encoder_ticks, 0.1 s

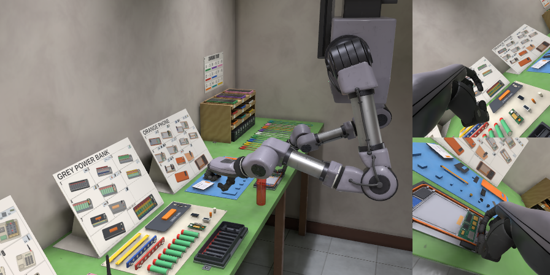R joints -36 16 106 -10 -38 38, 269 -380 11, 0 0 -100, 94 -33 0, 0, tips 15 37 108, 21 54 110, 5 45 63, -12 42 56, -28 40 51. L joints -21 15 129 36 -42 -22, 428 230 203, 45 -21 -87, -79 36 -50, 10, tips 16 -29 108, 22 -64 110, 5 -43 74, -11 -40 66, -27 -37 59. Torso joints 682. Base. Camera 144 1484 758, 23 -93 -30, -97 -23 -2
1642,2233,3257,1939,1619,2485,0,15,37,108,21,54,110,5,45,63,-12,42,56,-28,40,51,1804,2217,3518,2453,1567,1799,10,16,-29,108,22,-64,110,5,-43,74,-11,-40,66,-27,-37,59,682,0,0,2048

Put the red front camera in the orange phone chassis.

1638,2234,3255,1938,1623,2489,0,16,43,105,22,48,107,5,45,63,-12,42,56,-27,39,52,1804,2217,3518,2453,1567,1799,11,15,-28,108,23,-64,110,5,-43,74,-12,-40,65,-27,-38,59,682,0,0,2048
